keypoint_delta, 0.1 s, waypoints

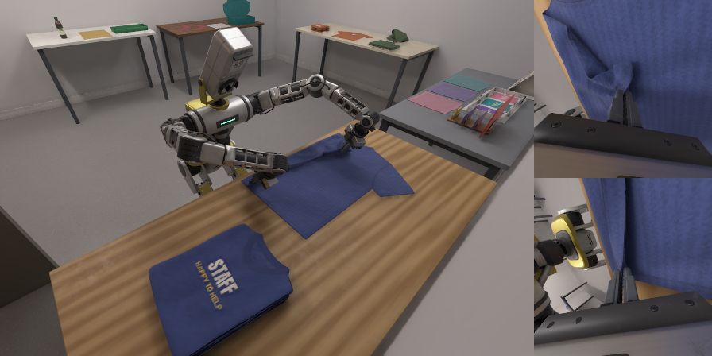R -34 699 796, -41 77 49, 51 64 -58, 5. L 391 694 1029, -26 92 30, 21 35 -91, 3. Base. Camera 1540, 1 65 76, 100 -2 0

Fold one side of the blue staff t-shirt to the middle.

R502500498501503498507508491 L499506495505504489502499504 B500500500
